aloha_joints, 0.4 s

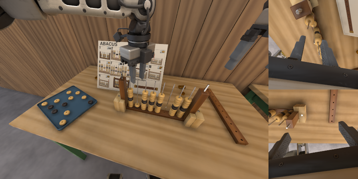R joints 141 64 -111 101 -63 111 -142, 370 -331 286, 0 0 -100, 0 -100 0, 110. L joints 122 10 -105 85 -58 85 -69, 423 -6 203, 0 0 -100, 67 -75 0, 35. Torso joints 319. Base. Head 1 41. Camera 124 1 400, 76 2 -66, 2 -100 0
[2.129, 0.182, -1.833, 1.485, -1.014, 1.489, -1.208, 0.32, 2.466, 1.110, -1.939, 1.761, -1.103, 1.931, -2.476, 1.00, 0.319, 0.000, 0.000, 0.000, 0.020, 0.715]

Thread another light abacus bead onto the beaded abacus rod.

[2.210, 0.412, -1.818, 1.617, -0.994, 1.582, -1.278, 0.32, 2.464, 1.113, -1.940, 1.766, -1.105, 1.928, -2.475, 1.00, 0.321, 0.000, 0.000, 0.000, 0.020, 0.715]
